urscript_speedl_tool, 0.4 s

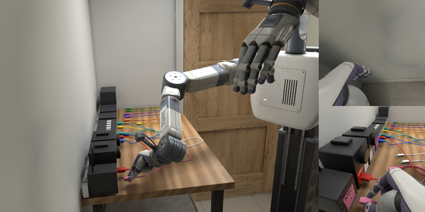R -113 509 834, -60 79 -7, -12 0 99, 1, tips 15 35 125, 16 57 126, 6 45 62, -10 43 56, -22 42 51. L 199 118 547, 0 100 0, 77 0 64, 96, tips 15 12 123, 21 -106 124, 4 -106 125, -13 -107 122, -28 -104 102. Base. Camera 551, -1 29 96, 100 2 0

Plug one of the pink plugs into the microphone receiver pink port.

speedl(in_tool([0.016, -0.003, 0.010, -0.03, 0.01, 0.05]), a=5) # right
rq_move(255) # right
set_thumb([0.004, -0.001, 0.001]) # right
set_index([0.000, 0.000, 0.000]) # right
set_middle([0.000, 0.000, 0.000]) # right
set_ring([0.000, 0.000, 0.000]) # right
set_little([0.000, 0.000, 0.000]) # right
speedl(in_tool([0.000, 0.000, 0.000, 0.00, 0.00, 0.00]), a=5) # left
rq_move(0) # left
set_thumb([0.000, 0.000, 0.000]) # left
set_index([0.000, 0.000, 0.000]) # left
set_middle([0.000, 0.000, 0.000]) # left
set_ring([0.000, 0.000, 0.000]) # left
set_little([0.000, 0.000, 0.000]) # left
set_base([0.000, 0.000, 0.000])
